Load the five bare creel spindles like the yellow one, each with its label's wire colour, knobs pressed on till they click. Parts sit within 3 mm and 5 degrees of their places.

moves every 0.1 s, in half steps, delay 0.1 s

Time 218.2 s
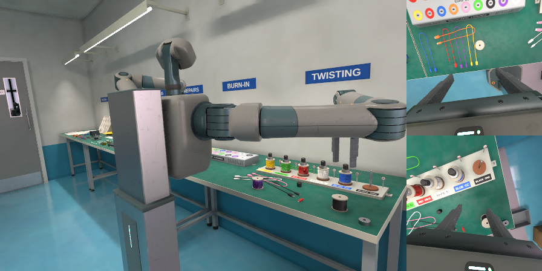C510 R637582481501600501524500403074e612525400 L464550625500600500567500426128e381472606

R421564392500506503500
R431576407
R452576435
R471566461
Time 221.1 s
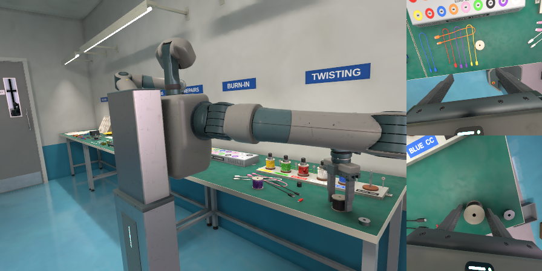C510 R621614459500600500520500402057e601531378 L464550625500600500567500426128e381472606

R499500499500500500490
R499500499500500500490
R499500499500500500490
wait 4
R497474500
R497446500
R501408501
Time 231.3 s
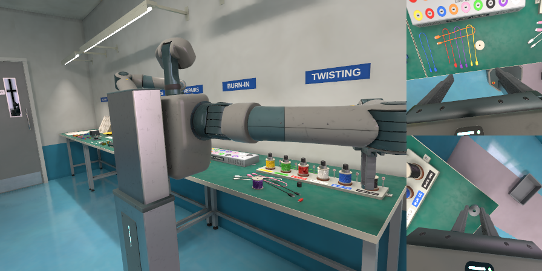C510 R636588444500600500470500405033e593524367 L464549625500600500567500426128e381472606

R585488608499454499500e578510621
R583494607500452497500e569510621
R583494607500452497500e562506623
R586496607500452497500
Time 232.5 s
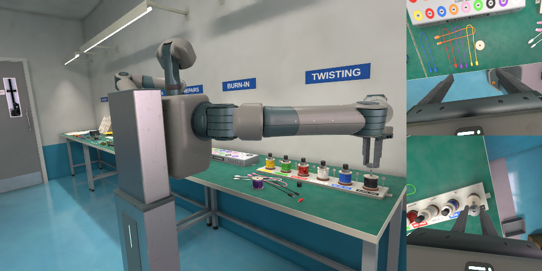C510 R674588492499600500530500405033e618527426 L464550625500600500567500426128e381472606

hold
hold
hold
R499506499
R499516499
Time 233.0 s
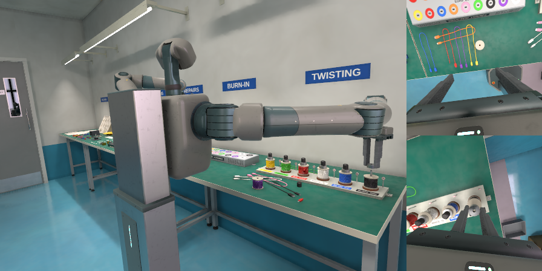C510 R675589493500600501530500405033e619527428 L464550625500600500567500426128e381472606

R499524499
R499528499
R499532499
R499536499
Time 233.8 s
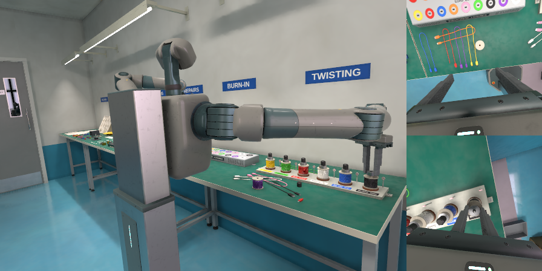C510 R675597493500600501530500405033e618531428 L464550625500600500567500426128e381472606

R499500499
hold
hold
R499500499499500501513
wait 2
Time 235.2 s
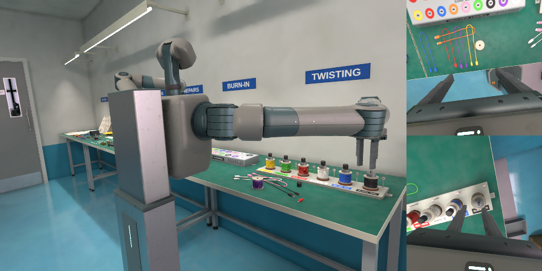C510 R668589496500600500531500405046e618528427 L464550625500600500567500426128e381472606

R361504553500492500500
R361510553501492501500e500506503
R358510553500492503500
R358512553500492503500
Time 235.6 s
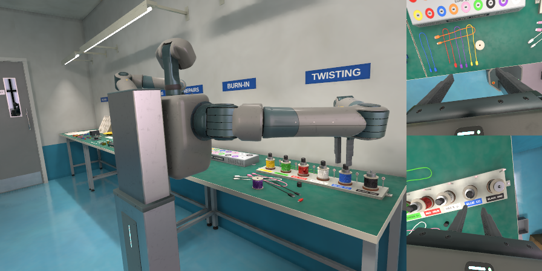C510 R648588504501600500534499406042e618529424 L464550625500600500567500426128e381472606

R357512554500492503500
R360516554
R361522553501494501500
R379544545
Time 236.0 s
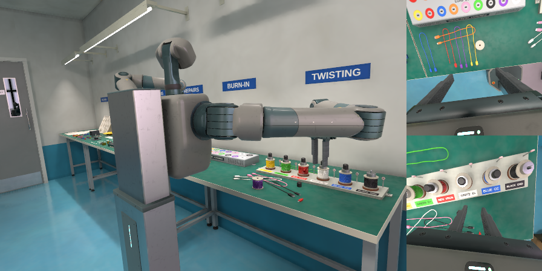C510 R626590513501600500538499408042e618530428 L464550625500600500567500426128e381472606

R405572533
R438586521
R466580509
R486558503
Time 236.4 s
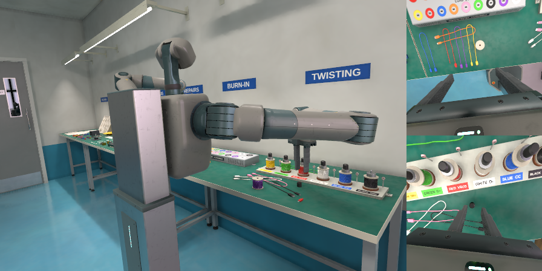C510 R609599519501600500540500408042e618536435 L463550625500600500567500426128e381472606

R494534500
hold
hold
hold
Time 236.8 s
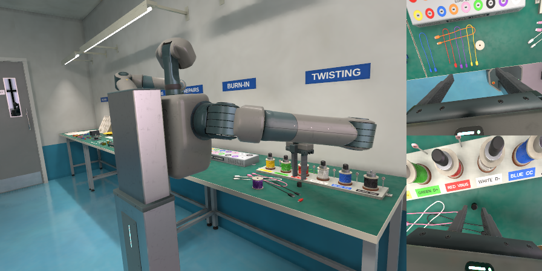C510 R607607520500600500540500408042e618540435 L464550625500600500567500426128e381472606

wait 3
R500498497
hold
hold
R500524497
R501546496
R498554496
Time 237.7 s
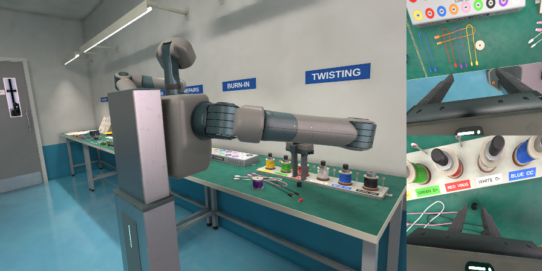C510 R608607520500600500540500408042e618540435 L464550625500600500567500426128e381472606

R500542497500498500500
R500524497
R500510497500500500500
hold
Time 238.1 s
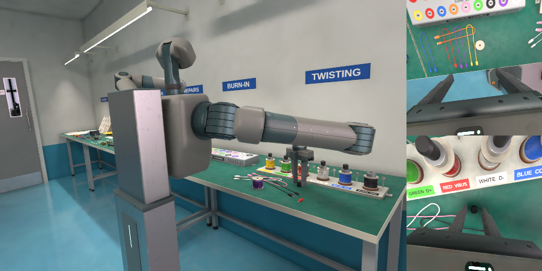C510 R608615520500600500540500409042e617543435 L464550625500600500567500426128e381472606

hold
hold
R499500499500500500460
R499500499500500500460
R499500499500500500460
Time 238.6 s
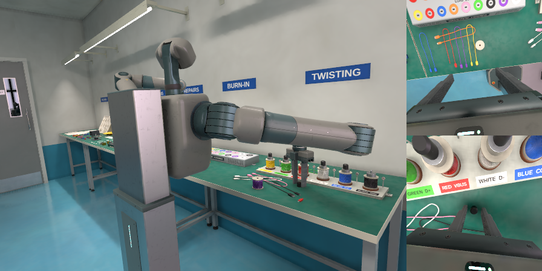C510 R608615519500600500540500408041e617544435 L464550625500600500567500426128e381472606

hold
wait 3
R500470497
R501438499
R506398497e509448503
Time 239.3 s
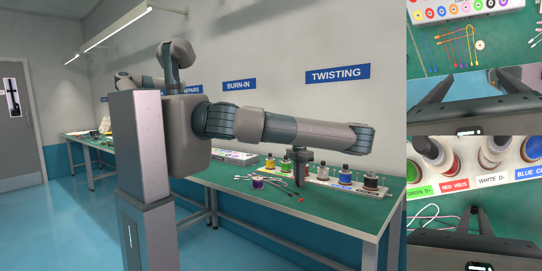C510 R607615519500600500540500408021e617544435 L464550625500600500567500426128e381472606

R513376493e510432498
R536372482e508432488
R566384472500502500500
R597412457500504500500
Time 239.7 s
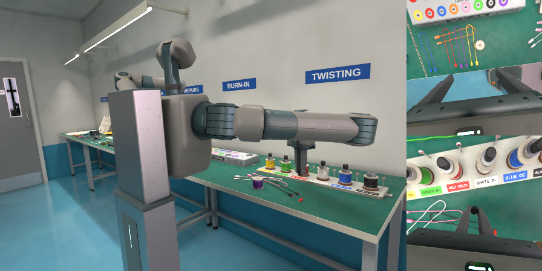C510 R610598519500600500540500408021e618534434 L463550625500600500567500426128e381472606

R619440450500506500500
R630466444500506500500
R636482442500508500500
R639492441499508499500
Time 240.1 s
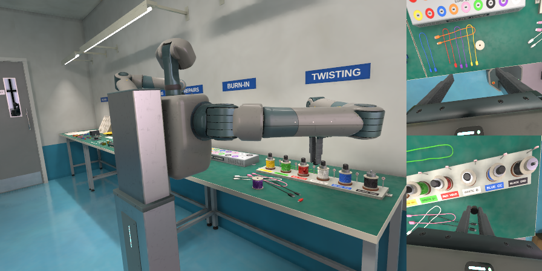C510 R627586512499600500538500407021e618529428 L464550625500600500567500426128e381472606

R640496440500508497500
R640498440500508497500
R640498440500508497500
R637500443
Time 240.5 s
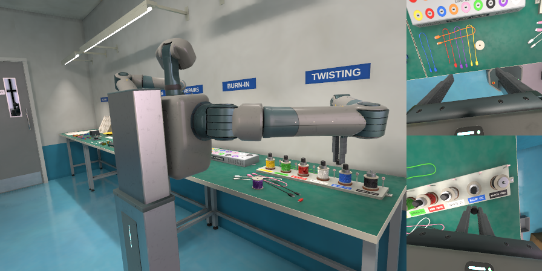C510 R649585503499600500534500406021e618528424 L464550625500600500567500426128e381472606

R629504446500506497500
R605510456
R576512467
R543510481
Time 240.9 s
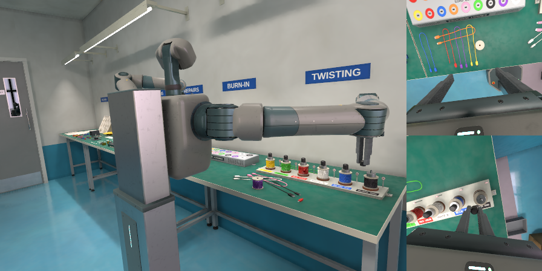C510 R669586495498600500531501405021e618527427 L464550625500600500567500426128e381472606

hold
hold
hold
hold
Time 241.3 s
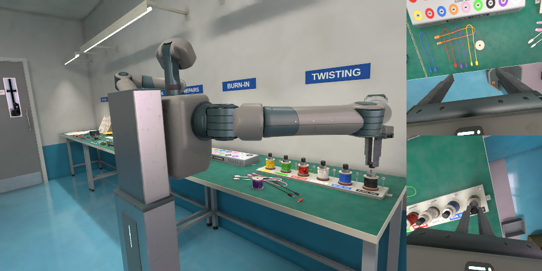C510 R675588492500600500530500405021e619527429 L464550625500600500567500426128e381472606

hold
R499498499
R499502499
R499512499
R499520499
R499524499
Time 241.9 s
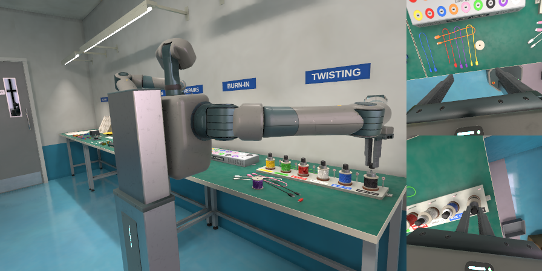C510 R675589492500600500530500405021e619527429 L464550625500600500567500426128e381472606

R499526499
R499528499
R499532499
R499534499
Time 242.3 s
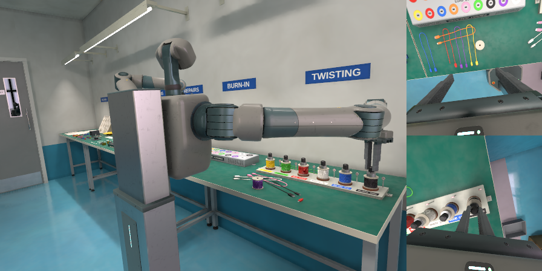C510 R675593493500600500530500405021e619529429 L464550625500600500567500426128e381472606

R499532499
hold
R500532497
hold
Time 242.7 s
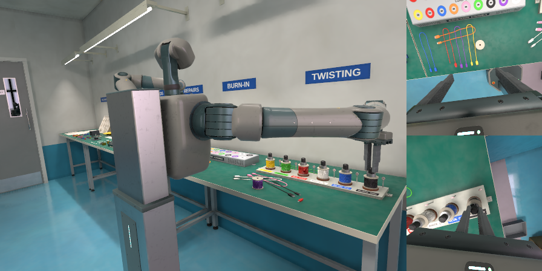C510 R675594493501600500530500405021e618530429 L463550625500600500567500426128e381472606

hold
hold
hold
R500516497
R500506497
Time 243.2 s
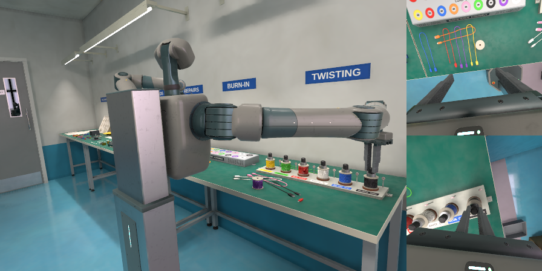C510 R675594493500600500530500405021e618531429 L463550625500600500567500426128e381472606

R500500497
R500494497
hold
hold
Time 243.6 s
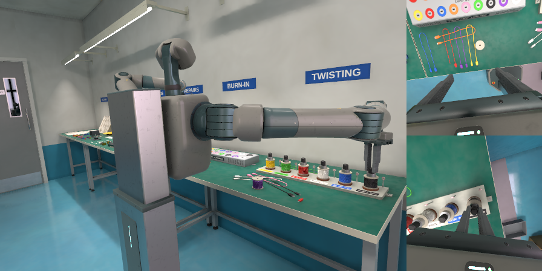C510 R675594493500600500530500405021e618530429 L464550625500600500567500426128e381472606

hold
R500494497500500500513
hold
R499494499
hold
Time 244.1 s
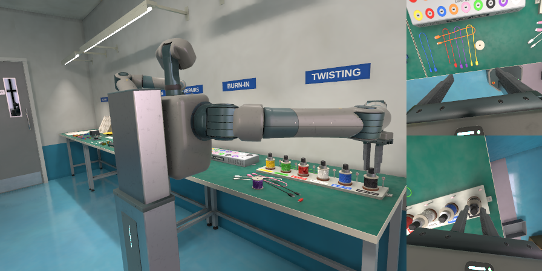C510 R675594493500600500530500405034e618530429 L464549625500600500567500426128e381472606

R497494500
R494476494
R488454489500500500540
R477428478501500499540
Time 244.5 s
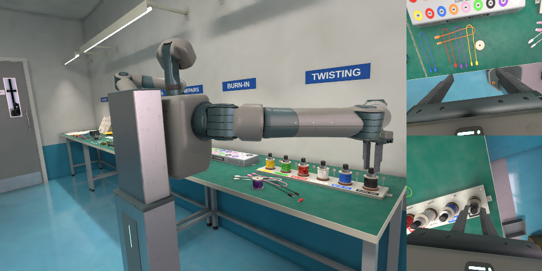C510 R675592492499600500530500405039e619530429 L464550625500600500567500426128e381472606

R462412467500500500540e496462455
R452408457500500500540e493460444
R449410455500500500534
R455426460
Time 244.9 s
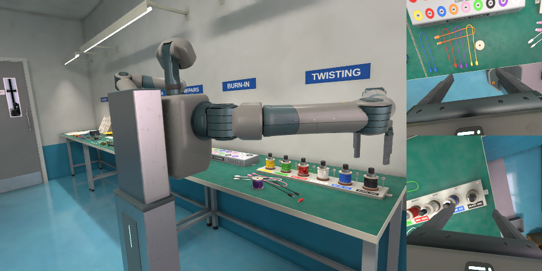C510 R669579488500600500530500405127e618524422 L464549625500600500567500426128e381472606

R464444468
R475464479
hold
hold
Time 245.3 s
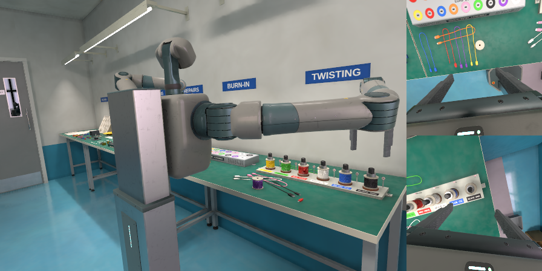C510 R664570483501600500530500405128e617520414 L464550625500600500567500426128e381472606

hold
hold
hold
hold
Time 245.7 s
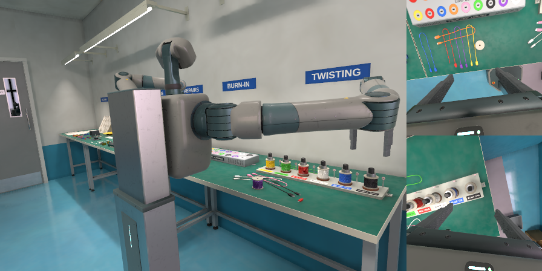C510 R664570483500600500530500405128e616520414 L464550625500600500567500426128e381472606

hold
hold
hold
hold
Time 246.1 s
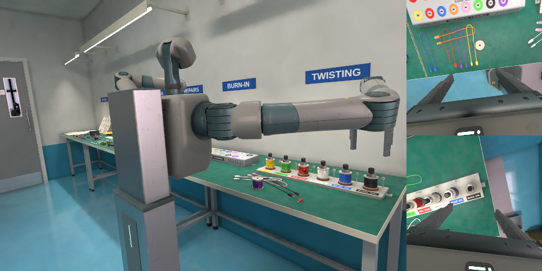C510 R664570483500600500530500405128e616520414 L464550625500600500567500426128e381472606

done
